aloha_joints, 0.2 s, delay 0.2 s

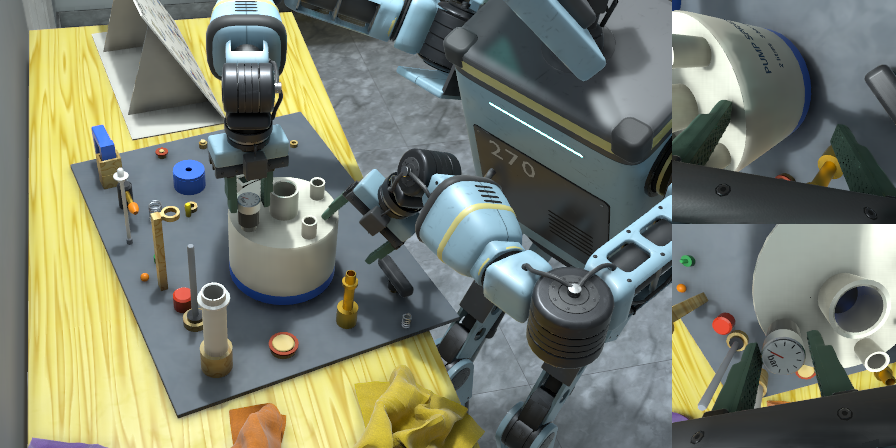R joints 139 53 -112 109 -76 84 166, 472 -276 1017, 0 -1 -100, -92 39 0, 42. L joints 106 3 -92 112 61 -65 132, 347 -169 948, 17 -52 -84, -26 80 -54, 90. Torso joints 433. Base. Camera 1127 541 1911, -54 -52 -67, -73 68 6
[1.849, 0.048, -1.601, 1.957, 1.057, -1.142, 2.304, 0.82, 2.426, 0.918, -1.962, 1.898, -1.333, 1.467, 2.889, 0.38, 0.433, 0.000, 0.000, 0.000]

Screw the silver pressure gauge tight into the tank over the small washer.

[1.855, 0.040, -1.604, 1.946, 1.072, -1.153, 2.298, 0.82, 2.409, 0.925, -1.930, 1.898, -1.342, 1.484, 2.381, 0.38, 0.431, 0.000, 0.000, 0.000]
